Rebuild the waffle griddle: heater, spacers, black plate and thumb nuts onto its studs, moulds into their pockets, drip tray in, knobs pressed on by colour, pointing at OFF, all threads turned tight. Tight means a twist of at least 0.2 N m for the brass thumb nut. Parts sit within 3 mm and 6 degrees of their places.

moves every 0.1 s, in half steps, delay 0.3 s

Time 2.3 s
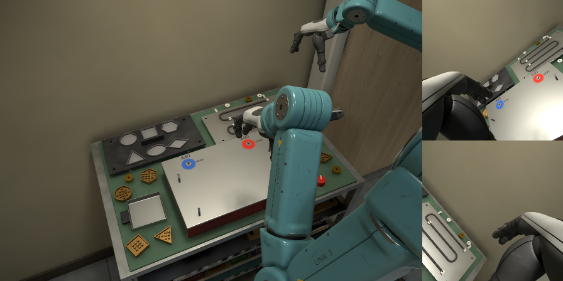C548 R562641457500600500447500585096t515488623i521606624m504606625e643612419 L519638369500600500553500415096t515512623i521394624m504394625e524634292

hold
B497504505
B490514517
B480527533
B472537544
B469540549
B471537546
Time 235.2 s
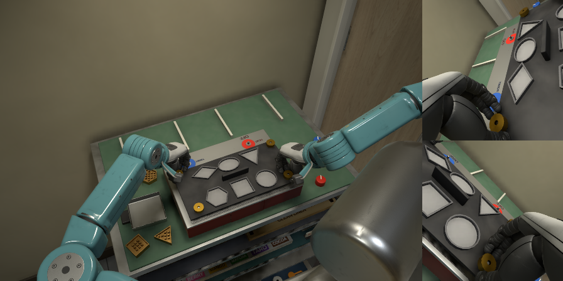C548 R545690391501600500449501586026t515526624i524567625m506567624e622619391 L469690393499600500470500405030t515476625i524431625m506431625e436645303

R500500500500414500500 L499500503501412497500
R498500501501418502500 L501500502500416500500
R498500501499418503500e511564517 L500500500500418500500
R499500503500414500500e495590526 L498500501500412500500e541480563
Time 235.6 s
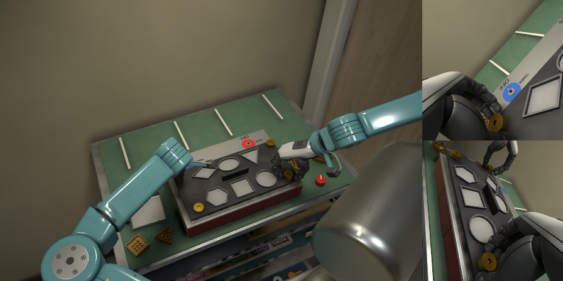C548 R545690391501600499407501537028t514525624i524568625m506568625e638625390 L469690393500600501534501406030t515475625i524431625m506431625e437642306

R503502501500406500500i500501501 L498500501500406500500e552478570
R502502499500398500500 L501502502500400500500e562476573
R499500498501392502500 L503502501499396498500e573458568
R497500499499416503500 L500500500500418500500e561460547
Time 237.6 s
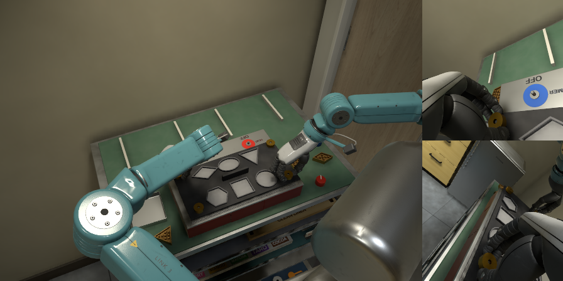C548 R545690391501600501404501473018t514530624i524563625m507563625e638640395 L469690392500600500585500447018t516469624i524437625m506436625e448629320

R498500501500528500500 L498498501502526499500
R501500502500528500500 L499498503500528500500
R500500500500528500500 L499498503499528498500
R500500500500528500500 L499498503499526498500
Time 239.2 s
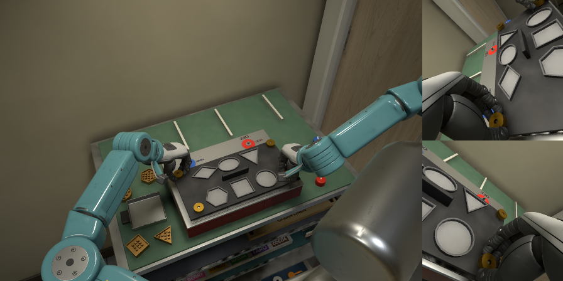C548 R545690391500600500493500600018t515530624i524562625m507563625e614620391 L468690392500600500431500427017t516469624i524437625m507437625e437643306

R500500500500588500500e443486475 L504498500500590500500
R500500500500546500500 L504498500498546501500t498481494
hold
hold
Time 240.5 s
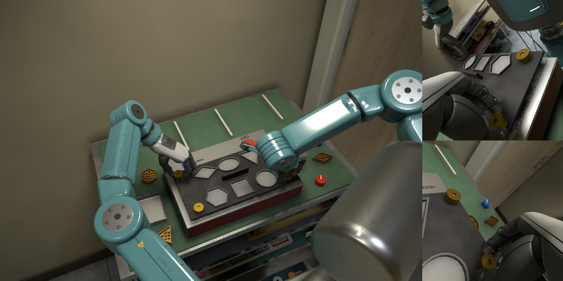C548 R545690391500600500573500568017t515530624i524562625m506562625e592618386 L468690392500600501400500509017t515469624i524437625m507437625e452648329

R501502502500412500500t499498500i500502500m500502500 L503498501498412501500t500501500i500498500m500498500
R500502500500392500500t499499500i500503500m500502500e574490515 L501500497500392500500t500501500i500498500m500497500
R500502500500388500500t499498500i500504500m500503500 L501500497500388500500t501501500i500497500m500496500
R502502499500394500500t498497500m500504500e596504515 L504498499501394497500t501502499i500497500m500496500
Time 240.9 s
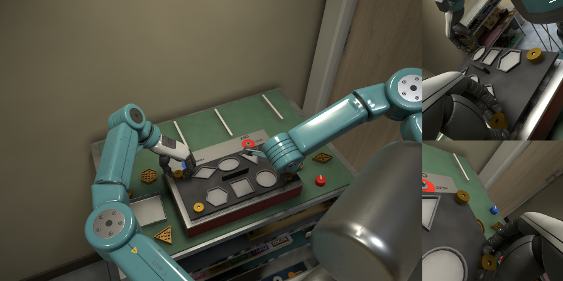C548 R545690391500600500555500583020t516528624i524563625m506563625e595618387 L469690393500600499401499484021t515472625i524436625m507436625e448648326

R503502501500400500500m500503500 L503500501501404497500i500499500
R500502500500406500500i500502500 L501500502502408499500t500501500m500499500e489464461
R500502500500408500500t500501500 L502500499500410500500t500501500m500499500
R502502499500410500500e583524498 L502498499499410498500
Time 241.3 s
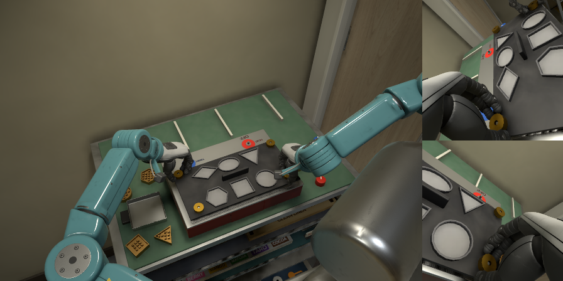C548 R545690391500600500481500598026t515525624i524566625m506567625e612617390 L469690392500600499440499420027t515474624i524433625m507432625e437645307

R502502499500412500500 L501500502499412498500i500499500e509490518
R500502500500414500500e553514493 L499500503500412500500
R500502500500416500500i500500501 L499500503503414501500
R501502502500420500500 L498498501501418502500
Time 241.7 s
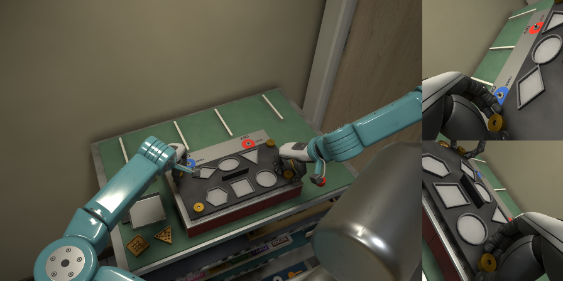C548 R545690391500600500425500566027t515525624i524568625m506568625e631622391 L469690392500600499501499400028t515475624i524433625m507431625e436638303

R499502503498422501500e515550516 L501500502500422500500i499499501
R498502501500420500500e499580524 L501500502500418500500
R500502500499412498500e483590528 L500502500500412500500e548480565
R504502499499404498500 L500500500500406500500
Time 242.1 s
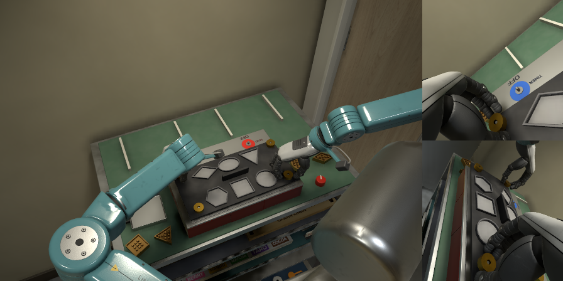C548 R545690391500600501401500512027t515526624i524568626m506568625e639626390 L469689392500600499558499418029t515475624i524432625m507431625e440636311

R501504497499396498500 L500500500498398501500e563492570
R499502498499404498500i500500499 L500500500498406501500e564486561
R501502497497440499500 L500500500501444502500
Ri501500499 L500500500501480502500
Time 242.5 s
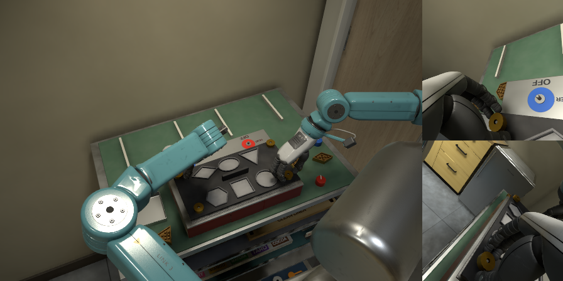C548 R545690391500600501413500450027t515526624i524568626m506568625e636642395 L469690392501600500595499470029t515475624i523431626m507431625e450633323

hold
R499502498
Ri500500501
hold
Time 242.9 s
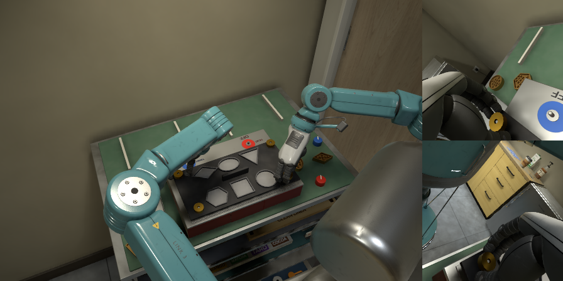C548 R545690391499600500436499423027t515526624i524568625m506568625e627645398 L469689392500600499600500505029t515475624i523431626m507431625e458631332

hold
L498500501
Rt500500499
Ri499500499
hold
Rt500499501i499498500m500499500 Li500503500m499502500
Rt500502501i500497500m500496500 Lt500496501i500507500m499505500e501492497
R501500497502500499500 L499500498502500499500e503484497
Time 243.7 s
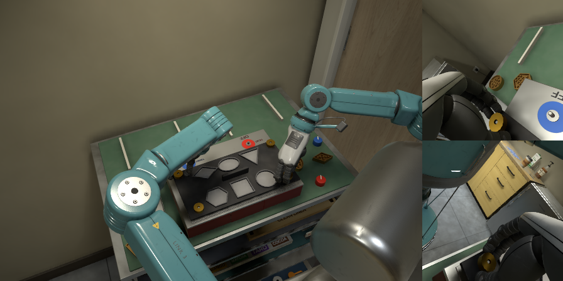C548 R545690391500600500436499423027t515526623i524568625m506568625e627645398 L469690392500600499600500505029t515475624i523431626m507431625e458631332

Rt500504500i500496500m500496500 L500500500502502499500t500496500i500505499m500505500e502482493
R500502500502504499500t500505500i500496500m500496500 L500500500500506500500m500501499e502484495
R500502500500536500500m500499500 L500500500500536500500t500493498i500505499m500502499e484486480
R501502502500578500500t501504499i500499499m500498499 L500502500500576500500t501488497i499507498m500504498
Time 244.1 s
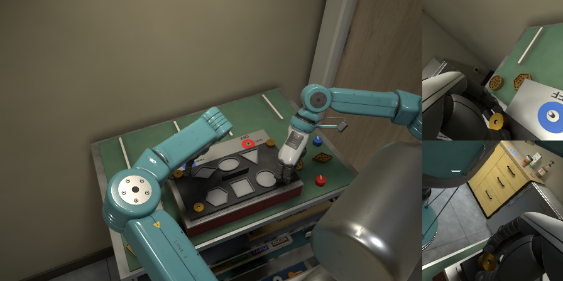C548 R545690391500600500436500423023t515527624i524565625m506565625e627645398 L469690392500600500600500505022t515473625i524436626m506435625e458630331

R501502502500598500500t502512497i499496499m500495498 L499500498500596500500t501485496i499508498m500506498
R500502500501596502500t504519494i498492497m500490496e553450477 L500500500500596500500t501484495i499509497m500506497
R500502500501592502500t503519494i498491497 L500500500500592500500t500483494m500507497
R500502500501588502500t503520494i498490497m500490496e516440481 L500500500500588500500t500483494i498510496
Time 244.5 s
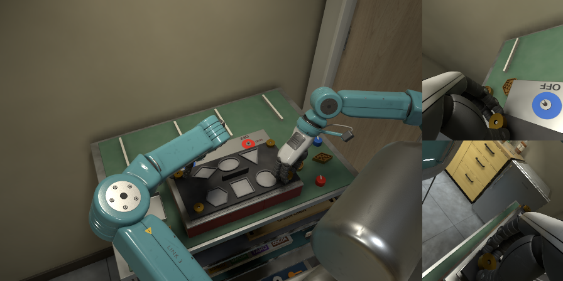C548 R545690391501600501413501450020t514529624i524564625m506564625e633643396 L469690392500600500595500469019t516471624i524438626m506436625e455627326

R500502500498584501500 L498500501499584498500t500487496i498508497m500505498
R500502500498566501500m499490496e490480497 L498498501502564499500t500485495i498509497m500506498
R500502500501534502500 L498498501502532499500t500486496i498508498
Lt500484495i498509497
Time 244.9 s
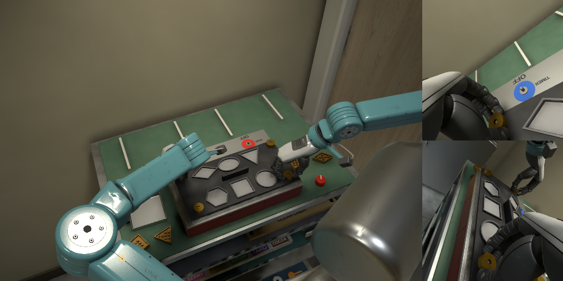C548 R545690391501600501401501513017t514530624i524563625m507563625e640632392 L469690392500600500556500417017t516470624i524438625m506437624e443629313

Lt500486496i499508498
Lt500487496m500505498
hold
R500502500500506500500 L500498500500506500500
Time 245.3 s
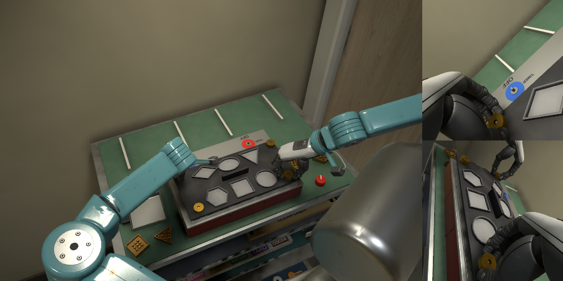C548 R545690391500600501406500535017t514530624i524563625m506563625e639630392 L469690392500600500537500407018t516470624i524438625m507437625e439632307

R500502500499538498500t505519493e481500507 L500500500500538500500
R498502501499574498500 L500500500498574501500
R498502501500590500500 L500500500500590500500
R498502501501592502500 L500500500499590498500t501486496
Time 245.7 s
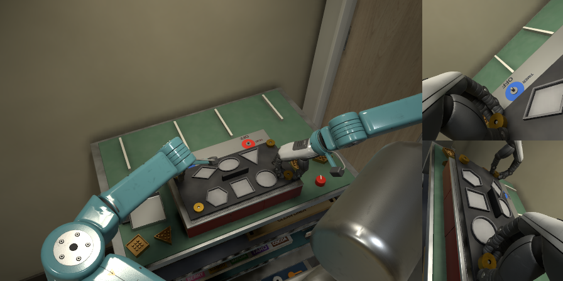C548 R545690391500600501408500539017t514531624i524563625m506563625e639630392 L469690392500600500533500405018t516470624i525438626m507437625e439632307

R500502500500590500500e410472500 L500500500500588500500t501483495i498509497m499507498
R500502500499594498500 L501498502500592500500t501481494i498511496m499508497e501558525
R500502500499596498500 L501498502500596500500t500484495i498509497m499506498e510572543
R500500500501572497500 L500500500501572497500t500485495i498508497m500505498
